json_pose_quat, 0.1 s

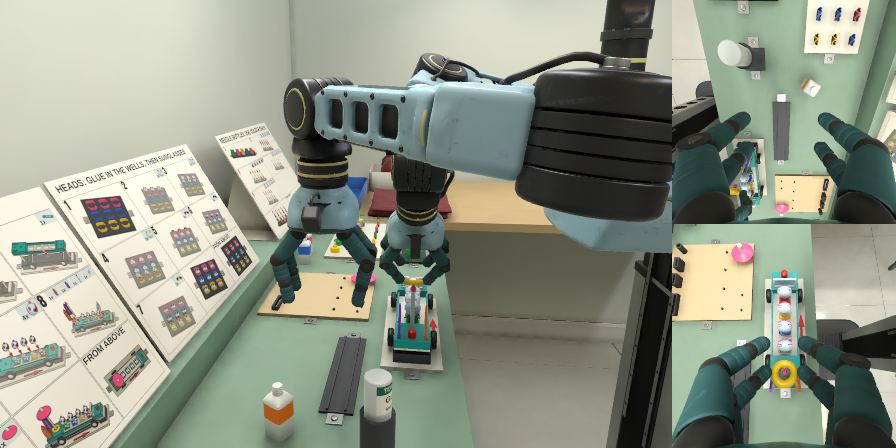R 345 49 152, 1 -51 -86, -100 -1 -1, 28, tips 18 -22 131, 19 22 131, -19 23 131, -19 -22 131. L 453 259 202, 0 0 -100, 100 2 0, 69, tips 19 43 131, 19 -43 131, -19 -43 131, -19 43 131. Base. Camera 345 814 450, 16 -95 -28, -99 -16 -1
{"right": {"position": [0.345, 0.049, 0.152], "rotation": [0.185, 0.685, -0.678, 0.192], "gripper": 0.028, "thumb": [0.018, -0.022, 0.131], "index": [0.019, 0.022, 0.131], "middle": [-0.019, 0.023, 0.131], "ring": [-0.019, -0.022, 0.131]}, "left": {"position": [0.453, 0.259, 0.202], "rotation": [0.001, 0.700, 0.714, -0.001], "gripper": 0.069, "thumb": [0.019, 0.043, 0.131], "index": [0.019, -0.043, 0.131], "middle": [-0.019, -0.043, 0.131], "ring": [-0.019, 0.043, 0.131]}, "base": [0.000, 0.000, 0.000]}

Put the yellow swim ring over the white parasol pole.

{"right": {"position": [0.345, 0.050, 0.143], "rotation": [0.184, 0.686, -0.678, 0.192], "thumb": [0.018, -0.021, 0.131], "middle": [-0.019, 0.017, 0.130], "ring": [-0.019, -0.015, 0.129]}, "left": {"rotation": [0.000, 0.700, 0.714, -0.001], "gripper": 0.070, "index": [0.019, -0.042, 0.131]}}
